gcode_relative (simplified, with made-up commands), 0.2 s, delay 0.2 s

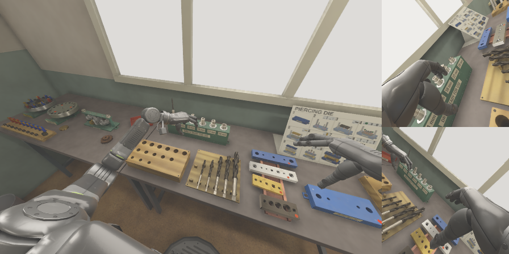R 386 -208 314, 24 29 -93, 81 46 36, 96, tips 15 -12 123, 21 106 124, 4 106 125, -13 107 122, -28 104 102. L 545 228 165, 31 -28 -91, -62 67 -42, 72, tips 15 -4 125, 24 -91 125, 6 -91 125, -10 -40 66, -21 -39 60. Base. Head 21 41. Camera 71 30 626, 70 28 -65, 36 -93 0

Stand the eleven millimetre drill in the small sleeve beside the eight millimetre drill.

T2 G91 G1 X-23.3 Y-18.9 Z-17.9 A1.2 B1.5 C-7.7 S55.2
T2 M100 (thumb) 0.0 -2.7 0.2
T2 M100 (index) 0.0 5.0 0.0
T2 M100 (middle) 0.0 3.5 0.0
